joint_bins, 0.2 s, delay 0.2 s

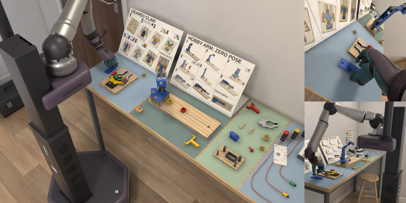R joints -32 78 10 79 129 -58 -20, 466 195 28, 0 0 -100, 12 -99 0, 11, tips 17 29 106, 17 66 108, 6 43 74, -10 40 66, -21 39 60. Torso joints 862. Base. Camera -442 -1038 1248, 50 49 -72, 68 -74 -3

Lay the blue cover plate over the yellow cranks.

128 134 128 123 127 129 129 30 128 128 128 128 128 128 128 128 128 128 128 128 128 128 128 128 128 128 128
